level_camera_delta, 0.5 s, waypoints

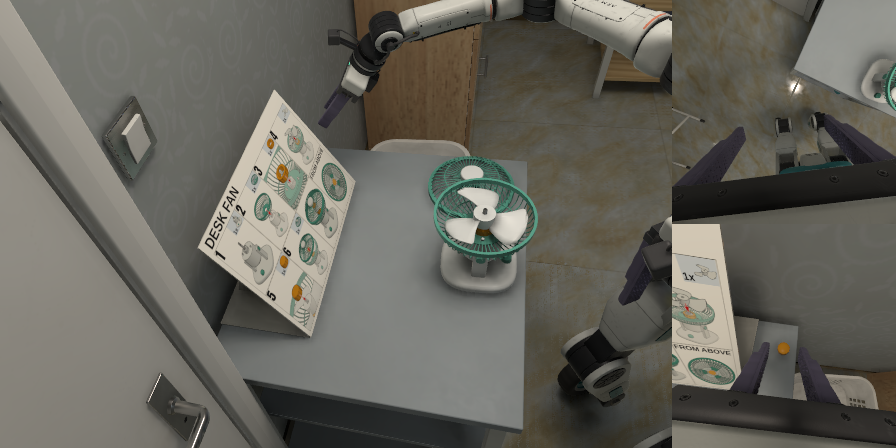R -114 780 990, -56 82 14, 24 0 97, 47. L 316 600 287, 0 100 0, -33 0 94, 128. Base. Camera 926, -9 76 64, 99 12 0

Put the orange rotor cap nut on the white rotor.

R481601514503499513500 L500500500 B500500500
